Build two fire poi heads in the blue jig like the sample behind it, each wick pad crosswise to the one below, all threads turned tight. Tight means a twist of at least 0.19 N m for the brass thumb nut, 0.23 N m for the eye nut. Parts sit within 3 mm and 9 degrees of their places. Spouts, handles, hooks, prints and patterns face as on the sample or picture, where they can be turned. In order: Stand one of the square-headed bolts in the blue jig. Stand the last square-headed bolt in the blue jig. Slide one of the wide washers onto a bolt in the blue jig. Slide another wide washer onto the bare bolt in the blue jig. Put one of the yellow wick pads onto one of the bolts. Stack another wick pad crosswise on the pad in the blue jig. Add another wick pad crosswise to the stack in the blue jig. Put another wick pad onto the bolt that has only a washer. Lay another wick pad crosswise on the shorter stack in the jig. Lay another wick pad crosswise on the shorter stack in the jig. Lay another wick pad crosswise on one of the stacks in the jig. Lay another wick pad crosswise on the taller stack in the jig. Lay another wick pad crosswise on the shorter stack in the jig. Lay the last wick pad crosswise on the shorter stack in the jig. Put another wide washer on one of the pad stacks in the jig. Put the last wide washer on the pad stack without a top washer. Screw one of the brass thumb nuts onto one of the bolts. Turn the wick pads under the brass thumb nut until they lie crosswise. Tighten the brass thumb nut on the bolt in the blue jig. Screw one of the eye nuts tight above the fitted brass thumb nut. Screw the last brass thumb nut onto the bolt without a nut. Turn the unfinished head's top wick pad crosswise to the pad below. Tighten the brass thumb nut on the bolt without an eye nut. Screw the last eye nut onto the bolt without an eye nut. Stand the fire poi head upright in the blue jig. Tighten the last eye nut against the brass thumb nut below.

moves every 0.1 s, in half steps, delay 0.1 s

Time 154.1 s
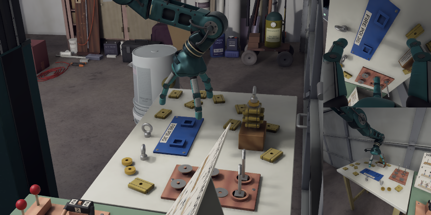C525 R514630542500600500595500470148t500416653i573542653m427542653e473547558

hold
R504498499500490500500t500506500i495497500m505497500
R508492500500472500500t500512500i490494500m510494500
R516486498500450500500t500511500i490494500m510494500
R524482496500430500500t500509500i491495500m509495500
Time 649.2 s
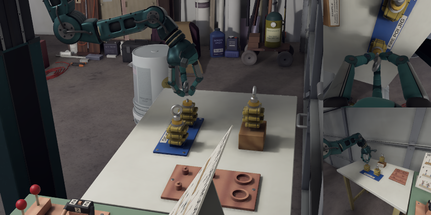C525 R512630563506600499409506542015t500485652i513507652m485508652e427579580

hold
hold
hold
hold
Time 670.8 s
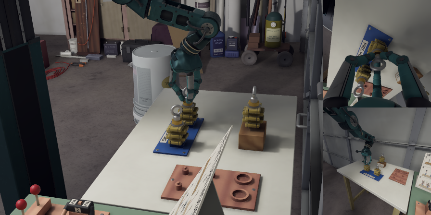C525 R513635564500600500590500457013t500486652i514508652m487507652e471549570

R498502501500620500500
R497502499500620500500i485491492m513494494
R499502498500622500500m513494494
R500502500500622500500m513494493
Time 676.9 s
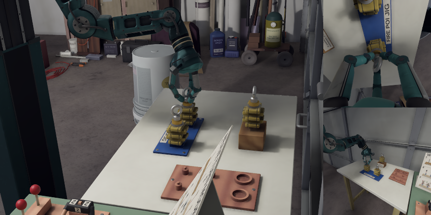C525 R512635564500600501443499582014t500484652i514508652m487507653e437576582

R500500500500510500500t500514493
R500498500499538498500m517490489
R500500500500568500500
R500500500500596500500
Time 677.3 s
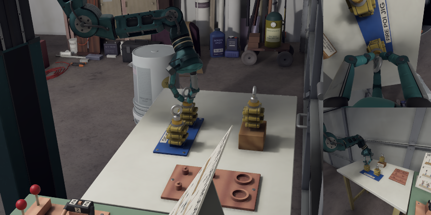C525 R512635564500600501466500594014t500485652i513508652m488507652e440574582

R500500500500614500500
R502500499500620500500
R502500499501620502500
R500500500501620502500
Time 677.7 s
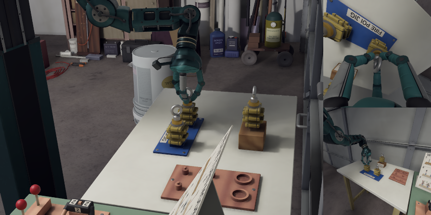C525 R513635564501600501548499588013t500485652i513508652m488507652e456565582

R500500500501620502500
R500500500501620502500
R499500498501620502500
R499500498501622502500
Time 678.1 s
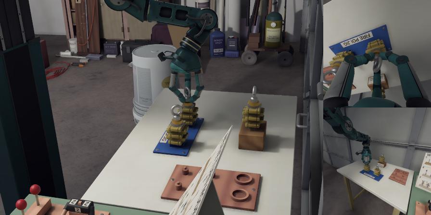C525 R513635564501600500595499530014t500484652i513508652m487507652e466555577

R500500500500622500500
R500500500502622499500
R500500500502620499500
R497500499502620499500
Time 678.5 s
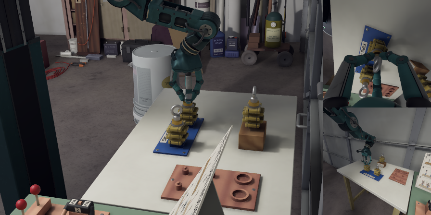C525 R513635564501600499584499445014t500484652i513507652m487507652e469551570

R498500501502620499500
R500500500502620499500
R500500500502620499500
R498500501502622499500
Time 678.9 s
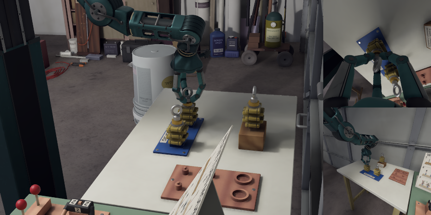C525 R513635564500600499501499400014t500484652i513507652m487507652e451566568

R498500501502622499500
R498500501502620499500
R498500501500618500500
R500500500500618500500
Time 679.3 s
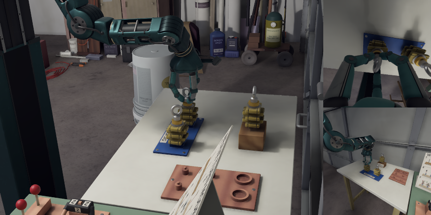C525 R512635564499600500424500435014t500484652i513507652m487507652e437575573

R501500502499610498500
R501500502499594498500
R501500502499572498500
R501500502499540498500
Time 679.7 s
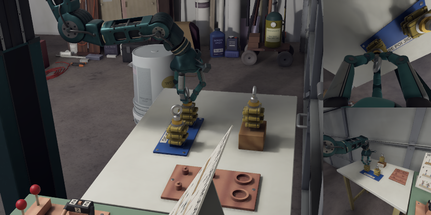C525 R512635564500600500400500498014t500484652i513507652m487507652e430578578

hold
hold
R500500500500498500500t500513494i485491492m515490491
R500500500500496500500t500506498i493496497m507495497
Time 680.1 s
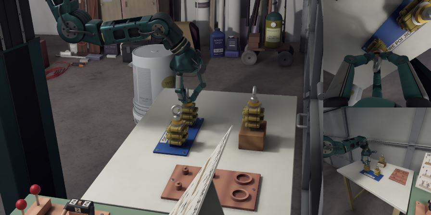C525 R512635564501600500400501504014t500484652i513508652m488507652e430578578

R500500500500490500500t500499500i501500500m499500500
R500500500500478500500
R500502500501446502500t500498500i501501500m498501500
R499502498501412502500t500498500i501501499m498501500
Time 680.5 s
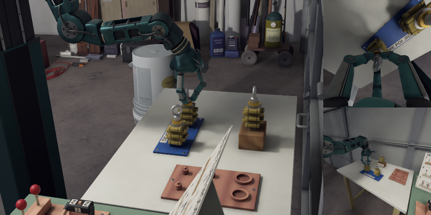C525 R512635564500600500400500491017t500483653i515509653m486508652e430578578

R499500498500394500500t500496500i502501499m496502500
R502498499499388498500t500496500i504502500m495503500
R502500499500386500500t500496500i504502500
R502500499502386499500m497502500
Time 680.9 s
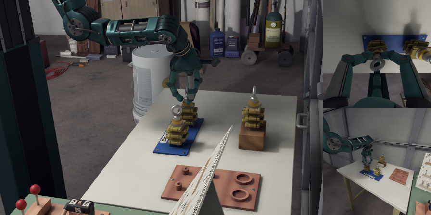C525 R512635564500600499435500424025t500479653i518510652m482510652e437575573

R502500499502388499500
R502500499500388500500
R502498499500386500500
R501498502500386500500
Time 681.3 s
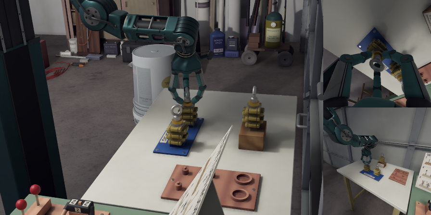C525 R513636564501600500511500401029t500477653i520511652m480511652e451567568

R501498502500388500500
R501500502498388501500
R500500500498386501500
R499500503500386500500
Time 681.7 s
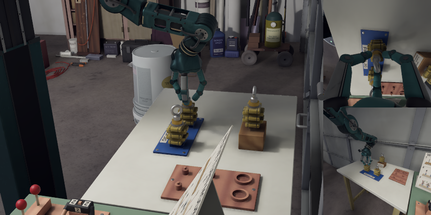C525 R513636564501600500581499441029t500477653i520511652m480511652e465555568

R499498503500388500500
R498500501498388501500
R498500501498386501500
R498500501498386501500
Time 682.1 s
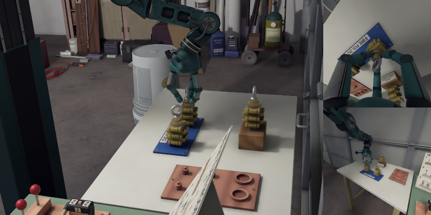C525 R513635564501600500598499520029t500477653i520511652m480511652e470551574

R500500500500388500500
R500500500500388500500
R498500501497386499500
R497500499497388499500
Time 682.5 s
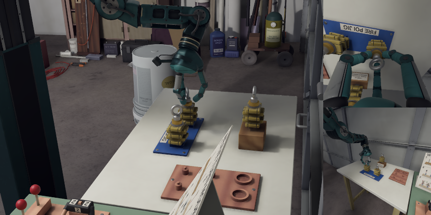C525 R513635564501600501543499590030t500477653i520511652m480511652e455565582

R497502499500388500500
R498500501500390500500
R498500501499404498500
R499500498499424498500
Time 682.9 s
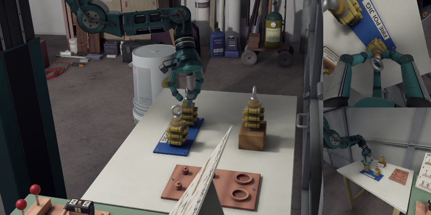C525 R513635564500600501474499597030t500477653i520511652m480511652e444572583

R499502498500454500500
hold
hold
hold
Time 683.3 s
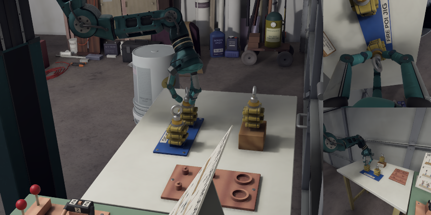C525 R513635564500600500448500586030t500477653i520511652m480511652e438575582

Rt500505500i496498500m504498500
hold
Rt500505500m504498500
Rt500505500i496498500m504498500
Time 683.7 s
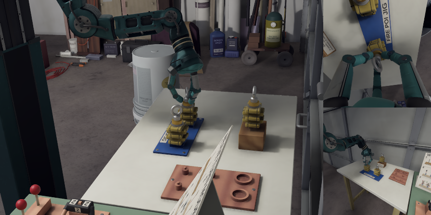C525 R513635564500600500449500586022t500481653i517510652m483510652e437575582

Rt500505500i496498500m504498500
Rt500505500i496498500m504498500
Rt500502499i498499499m502499499
Rt500507496i491495495m509495495
Rt500513493i485491491m515491491
Rt500515492i483490489m517490489
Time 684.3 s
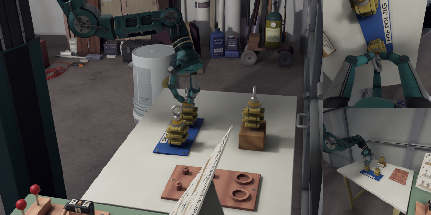C525 R512635564500600500449500586015t500485653i514508652m486508652e437575582

R501498502500512500500
R501498502499538498500
R501500502500566500500
R501500502500592500500
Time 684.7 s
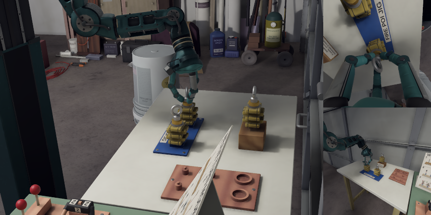C525 R512636564501600500465500594015t500485652i514508652m486508652e439575582

R501500502500608500500
R500500500498614501500
R500500500499614503500
R500500500501612502500
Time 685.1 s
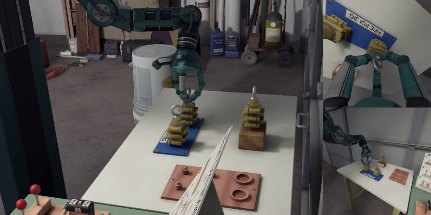C525 R513636565501600500540500592014t500485652i513508651m486508652e452568583

R499500498500614500500i486492492
R498500496500614500500i490494495m516490490
R497502495500616500500i496497498m516490490
R496502493501616502500t500521490i502500501m517488489
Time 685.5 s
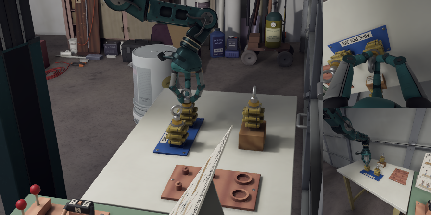C525 R513635565501600500594499534011t500479654i503502646m485509653e466556578

R495504494503614501500i496498497
R494504496502616499500
R496506500502616499500
R496506500502614499500
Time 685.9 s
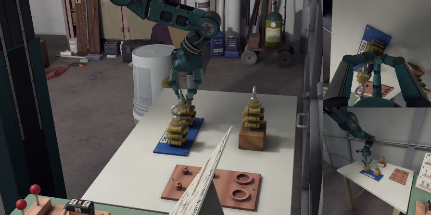C525 R513635564500600499589499453000t500489650i502501645m491505649e470550570

R500502500502614499500t500509496m511493493
R499502498502614499500t500509496
R499504498501614497500t500498503i507504507m498501504
R500504500501614497500t500500502
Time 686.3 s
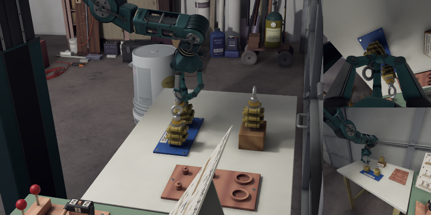C525 R512635564499600500526500404000t500490650i503502646m492505649e458561567

R500504500501606497500t500502502i505503506m499500503
R503500501500588496500t500504501i499500502m503498501
R501500502499560498500t500505500i497498501m505497500
R500500500i496497500m505497500
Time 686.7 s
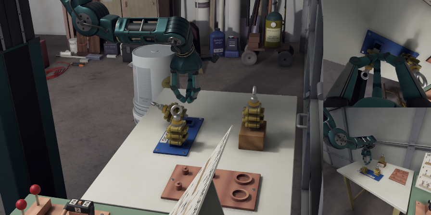C525 R512636564500600500458500409002t500492653i509505653m492505653e444571570

R502500499499506498500t500503498i497498498m504498498
Rt500506497i494497496m507496496
hold
hold
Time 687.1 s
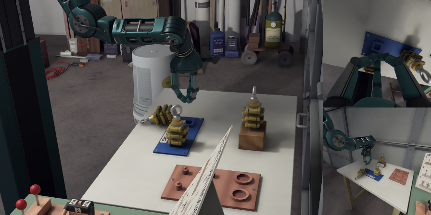C525 R513636564500600500452500412000t500493653i507504653m493504653e442572571

R496500502498498496500t500502499i498499499m502499498
R490498503493492490500t500487501i510506501m490506500
R483498506488486484500t500473500i522513500m478513500
R475498508484480477500t500477499i524514500m475514500
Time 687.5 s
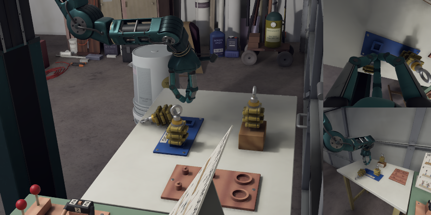C525 R512635565505600496455499411010t500486653i511507653m489506653e439574572

R470500511481478471500t500481499
R465502511480476468500
R462502510478474469500
R461502511478474469500
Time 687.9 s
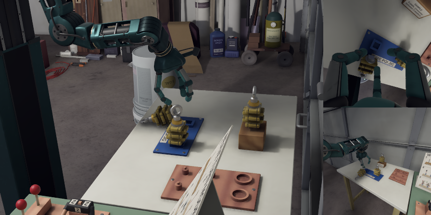C525 R506635567528595486470494405058t500463653i532518653m468519653e424580577

R461504511478474469500
R459506512478474469500
R458508510480474468500
R458510510480474468500
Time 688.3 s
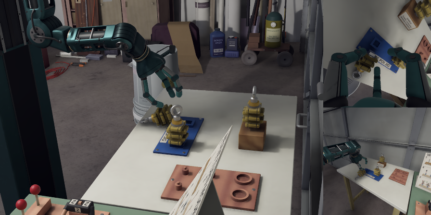C525 R498636569552583479486483402060t500462653i533519653m467519653e405582583

R458514510479476470500
R458516510479476470500
R462520510481476471500
R466522508482478473500
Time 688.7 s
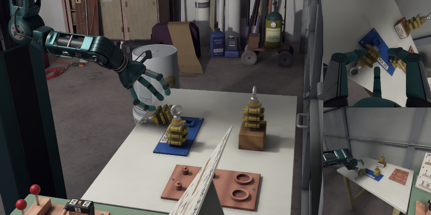C525 R489638571572566479499470404060t500462653i533519653m467519653e389580590

R472522507485482478500
R479520506488488486500
R488514504494494492500
hold
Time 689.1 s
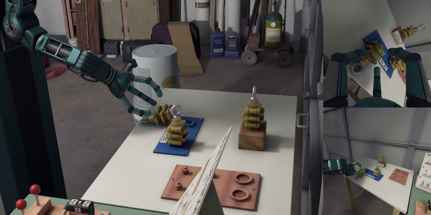C525 R484642572583553482504461408060t500462653i533519653m467519653e384579594

R498502501
R500500500
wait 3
R502500499
hold
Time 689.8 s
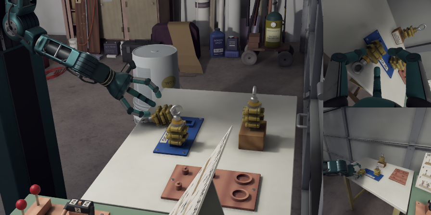C525 R484643572583552482505461408060t500462653i533519653m467519653e383579595

hold
hold
R500506500499498498500
R500514500496498496500
R502522499495498494500
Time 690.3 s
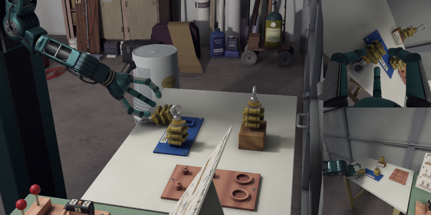C525 R484643572584552482505461408060t500462653i533519653m467519653e384579595

R504526498496496496500
R507526496496498496500
R510526497496498497500
R508524498
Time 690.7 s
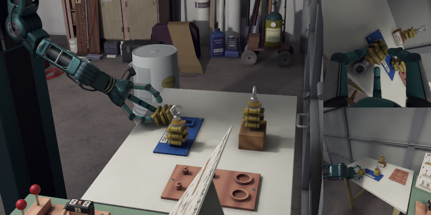C525 R485649572586547482505457410060t500462653i533519653m467519653e387580593

R506518499
R504510498
hold
hold
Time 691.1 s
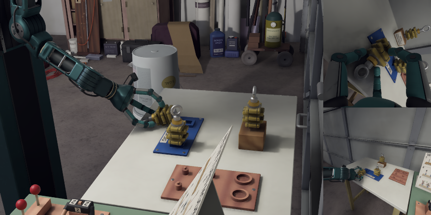C525 R486652571586547482505456410061t500462653i534520653m467519653e389580592

hold
hold
Rt500503500m503498500
Rt500506500i499499500m505497500
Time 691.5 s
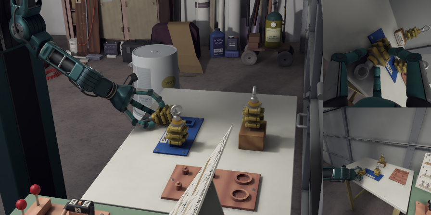C525 R486652571586547482505456410061t500462653i534520653m467519653e389580592

hold
Rt500506500m505497500
Rt500506500m505497500
Rt500506500m505497500
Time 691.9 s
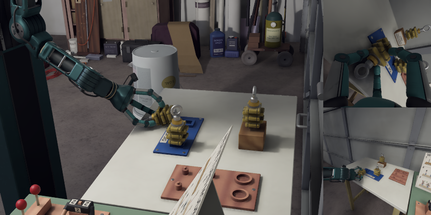C525 R486652571586547482505456410053t500468653i535520653m472516653e389580592

Rt500506500m501500500
Rt500502499i498499499m503498498
Rt500505498i492496498m508495497
Ri491495498m508495497
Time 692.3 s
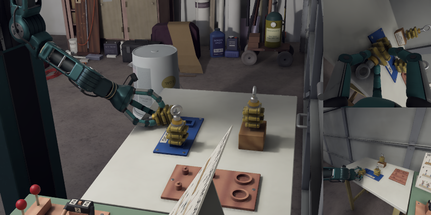C525 R486652571586548482505457410047t500474653i534520653m474515653e389580592

Ri492495498
hold
hold
hold
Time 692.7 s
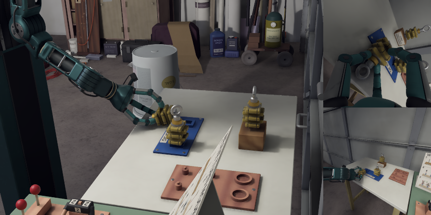C525 R486652571586547482505456410042t500475652i533519652m478513651e389580592

hold
R503498501
R503496501
R502490499t500505498i493496498m506496498
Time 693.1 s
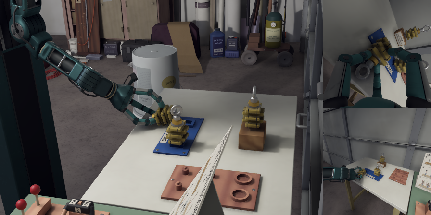C525 R486652572586547482505457410041t500475652i532518652m478513651e389580592

R500486500t500506498i493496498m507496497
R500484500t500507498m507496498
R500486500i494497499m506496498
R500492500t500504499i494497499m505497499
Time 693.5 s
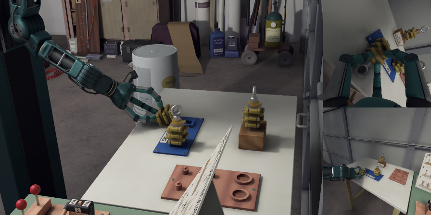C525 R486649571586548482505457410028t500481650i525514650m484509649e388580592

Rt500504499i495497499m504497499
Rt500504499i496498499m504498499
Rt500503500i497498499m504498499
Rt500504500i496498499m504498499
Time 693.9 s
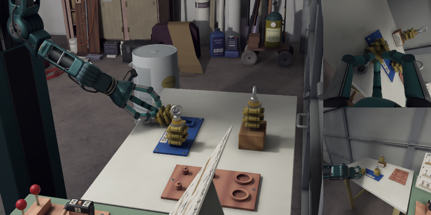C525 R486648572586548482505457410016t500486649i519511649m489507648e387580593

Rt500506499i494497498m506497498
Rt500508497i492495497m508496496
Rt500508497i491495497m509495496
Rt500508497i492495497m509495496
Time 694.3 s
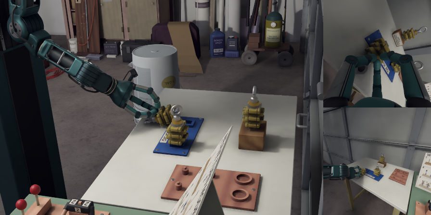C525 R486648571586547482505457410004t500491648i513508647m494503647e387580593

Rt500496504i507504506m494504506
Rt500497504i506504507m495503506
Rt500499503i504502505m497502504
Rt500502501i499499501m501500502
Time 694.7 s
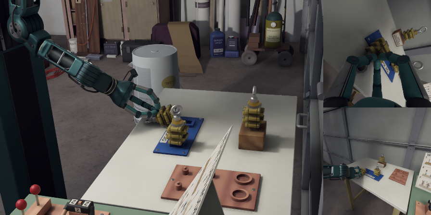C525 R486648572586547482505457410007t500490651i514508651m492505650e387580593

Rt500504500i496498500m502499501
Rt500505500i496498500m502499501
Rt500499500i501500500m503498501
Rt500506497i493496496m506497497
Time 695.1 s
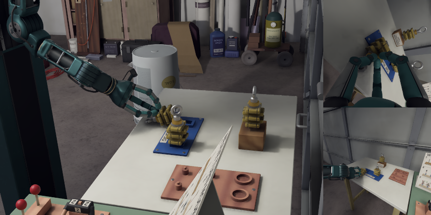C525 R486648572586547482505457410004t500492653i513508653m493504652e387580593

Rt500504496i494497496m504498496
R504500498499500503500t500496499i502501499m495503499
R504498498501500506500t500483500i514508502m484509501
R502498499502500508500t500480500i518510502m479512501
